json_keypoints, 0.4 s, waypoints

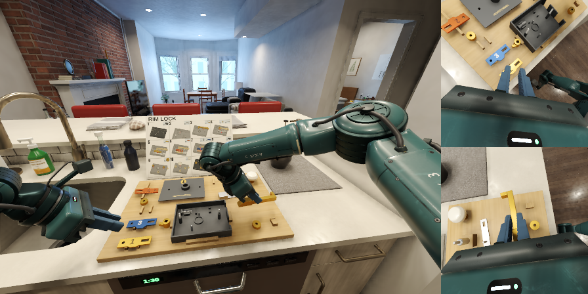R 491 -171 1010, 6 -65 -76, -100 -9 0, 11. L 421 205 1037, 34 -50 -80, -81 -59 3, 18. Base. Camera 121 -12 1359, 90 -11 -41, -13 -99 0
{"right": {"points": [484.2, -93.8, 1101.0, 506.9, -170.1, 1009.8, 475.8, -172.9, 1009.7]}, "left": {"points": [379.9, 265.3, 1132.8, 405.4, 193.9, 1037.9, 435.6, 216.1, 1036.8]}, "base": [0.0, 0.0, 0.000]}

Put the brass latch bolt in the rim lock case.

{"right": {"points": [468.6, -87.2, 1111.5, 506.9, -156.4, 1020.8, 488.3, -163.8, 1020.7]}, "left": {"points": [379.7, 265.3, 1132.8, 405.2, 194.0, 1037.9, 435.5, 216.2, 1036.7]}}
